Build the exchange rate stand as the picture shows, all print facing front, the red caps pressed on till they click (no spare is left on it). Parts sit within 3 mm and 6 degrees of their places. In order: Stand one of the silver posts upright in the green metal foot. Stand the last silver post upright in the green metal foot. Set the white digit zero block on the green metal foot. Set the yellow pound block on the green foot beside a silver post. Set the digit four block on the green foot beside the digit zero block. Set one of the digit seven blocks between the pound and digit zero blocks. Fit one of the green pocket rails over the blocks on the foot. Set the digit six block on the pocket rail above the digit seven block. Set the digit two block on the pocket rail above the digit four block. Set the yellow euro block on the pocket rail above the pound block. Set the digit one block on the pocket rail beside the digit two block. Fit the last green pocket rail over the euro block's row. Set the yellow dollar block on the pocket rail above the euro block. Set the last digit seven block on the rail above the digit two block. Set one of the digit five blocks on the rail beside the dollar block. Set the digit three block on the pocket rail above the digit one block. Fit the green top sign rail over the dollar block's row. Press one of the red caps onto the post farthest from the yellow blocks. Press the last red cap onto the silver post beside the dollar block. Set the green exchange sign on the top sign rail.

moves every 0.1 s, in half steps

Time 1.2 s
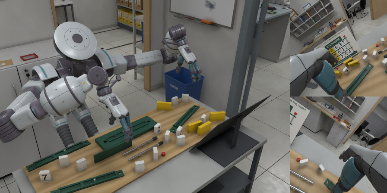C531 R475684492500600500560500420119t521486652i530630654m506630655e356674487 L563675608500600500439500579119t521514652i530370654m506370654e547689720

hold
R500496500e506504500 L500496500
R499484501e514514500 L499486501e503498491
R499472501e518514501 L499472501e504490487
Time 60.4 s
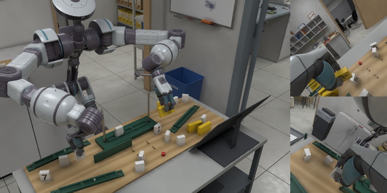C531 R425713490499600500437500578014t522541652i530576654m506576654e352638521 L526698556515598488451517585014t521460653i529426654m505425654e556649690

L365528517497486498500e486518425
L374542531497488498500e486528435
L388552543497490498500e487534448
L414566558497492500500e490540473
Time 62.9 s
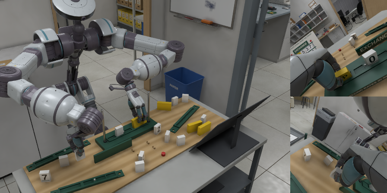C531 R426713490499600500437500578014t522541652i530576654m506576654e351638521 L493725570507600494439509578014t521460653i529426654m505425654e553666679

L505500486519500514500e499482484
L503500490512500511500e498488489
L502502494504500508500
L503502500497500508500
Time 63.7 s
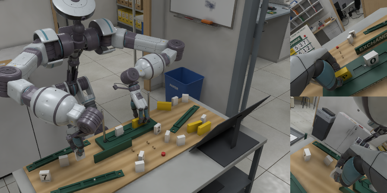C531 R425713490499600500437500578014t522541652i530576654m506576654e351638521 L494726569497600499438499579014t520460653i529426654m505425654e554664680

hold
Rt502519494i499486496
hold
R510492503503500500500 Lt502489497i500508498m500503499
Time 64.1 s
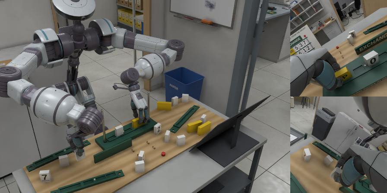C531 R425713491499600500437500578014t522541653i530576654m506575654e351638521 L494726569497600499438499579014t520460653i529426654m505425654e554664680

R525476506504500501500e527490500 L500502500t499500500i500501500m500501500
R551456518508500503500e554464505 Lt500501500i500499500m500499500
R576436529510502503500e577456507
R597430545510502503500e593452512 Lt501500500i500499500m500499500
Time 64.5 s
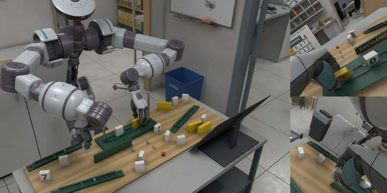C531 R434705494498600505437495578014t522541653i530576654m506575654e361633522 L494726569497600499438499579018t520463653i529424655m505424654e554664680

R604432555510500503500e598450519 Li500499500m500498500
R605442566509500504500e596454525 L500488500t500504500i500495500m500495500
R605448573509502502500e592458527 L500464500t500507499i500491499m500493500
R599462584509502502500e580472527 L500434500497506500500t500502500i500496500m500498501
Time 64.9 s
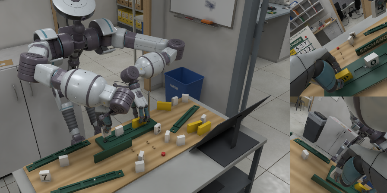C531 R459692509496599512438488578014t522541653i530576654m506575654e380624526 L494722569497600499439499579029t520467653i529418654m505418654e554663680

R590476597509502502500e569490521 L503410502495514504500t501503500i500496500m500497500
R564502605510502500500e537504510 L508388503491526506500m500498500
R520536607512502501500e501516496 L510380507490534507500i501498500
R475560591512504501500e460522483 L517372510488540509500
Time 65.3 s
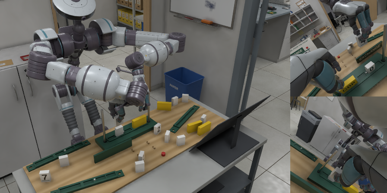C531 R469694530494598518439482577014t522541653i530576654m506575654e389623529 L495700570493600493455503589032t521469653i530416654m505416654e556653688

R442570564512504501500e440526477 L527372518489544512500
R435566537e437528478 L546390535489546514500
R454558518506502499500e456526485 L569416554489544514500
R477544510 L591454573493538512500
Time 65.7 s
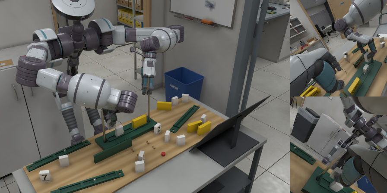C531 R458707538494597522441479578014t522541653i530576654m506575654e379628525 L505680577483598490483507598033t521469653i530415655m505416654e557646710

R495522504503500500500 L599488584496532512500
R500510500 L599520589500526510500
L593536587502520507500
L587546585502516504500
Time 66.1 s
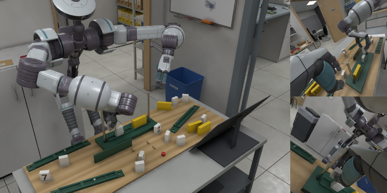C531 R458709538494597523441478578014t522541653i530576654m506575654e378630525 L524683595477597493500507600033t521469653i530415655m505416654e553649734

L585552583503512502500
L585556583504510501500
L582558584506510502500
R500500500 L581560583504510501500
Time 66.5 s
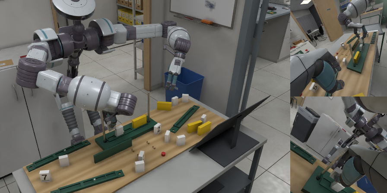C531 R458709538494597523441478578014t522541653i530576654m506575654e378630525 L541694612475597497507505600033t521469653i530415655m505416654e548650750

L577560580504508501500
L573558577504508501500
L568556573506508499500
L566554572504508498500
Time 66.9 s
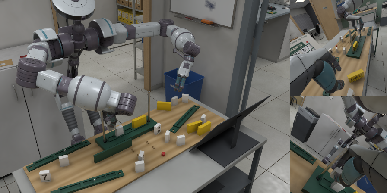C531 R458709538494597523441478578014t522541653i530576654m506575654e378630525 L555706628475597500513503599033t521469653i530415655m505416654e543650760

L563552569504506498500
L561550565503506500500
L558550563504506501500
L549548554
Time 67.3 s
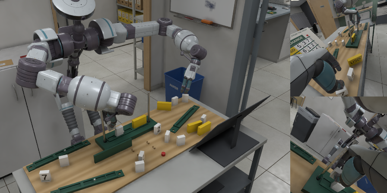C531 R458709538494597523441478578014t522541653i530576654m506575654e378630525 L566715640475597503517502599033t521469653i530415655m505416654e541649764

L532542534504502498500
L514532515
L505518504501502498500
L500508500
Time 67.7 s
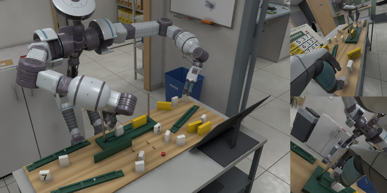C531 R458709538494597523441478578014t522541653i530576654m506575654e378630525 L570722645476597504518500598033t521469653i530415655m505416654e541650765

hold
hold
hold
R500516500502498501500 L499520502500492500500
R500534500500496503500 L498540503500488500500
